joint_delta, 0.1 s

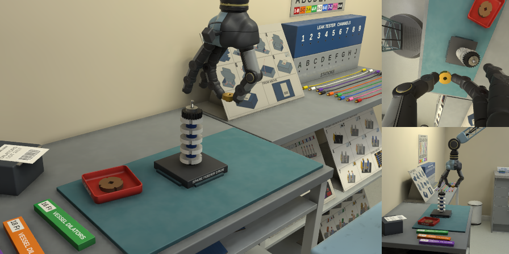R joints 18 9 19 119 -4 52 -8, 567 -9 222, 0 0 -100, 98 17 0, 25, tips 0 -26 175, 30 96 176, 0 22 177, -30 95 176. Torso joints 502. Camera -60 639 505, 70 -60 -38, -65 -76 2

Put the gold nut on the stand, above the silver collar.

R508512526472491519311485t500517494i500500500m500474489r500500500
